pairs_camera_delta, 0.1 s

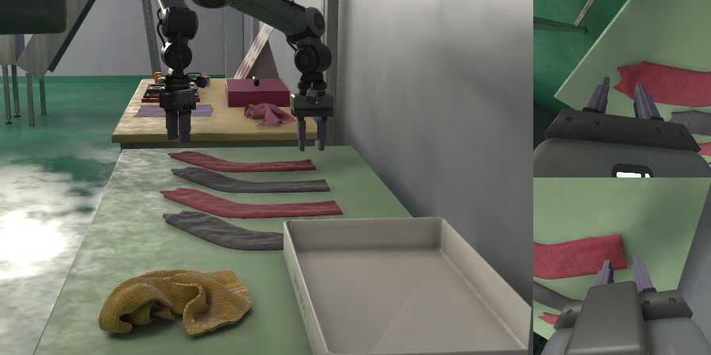R 108 -78 2017, -1 97 24, 99 -2 12, 36. L -226 -106 2156, 0 97 24, 63 19 -75, 44. Base. Camera 1260, 0 -97 -24

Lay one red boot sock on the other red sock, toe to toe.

R: position x=-1 y=+19 z=+5 rotation rx=+0.0 ry=+0.5 rz=+0.1 grip=+1 | L: position x=-1 y=+16 z=+2 rotation rx=+0.0 ry=+0.0 rz=-0.1 | base forward=+0 left=+0 turn_left=+0.0
